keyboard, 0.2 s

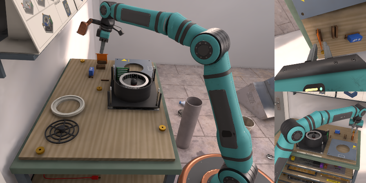R -170 462 1080, -21 98 -1, 4 0 -100, 21. Camera 560, 4 56 83, 100 -7 0

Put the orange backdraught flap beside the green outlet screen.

> f14
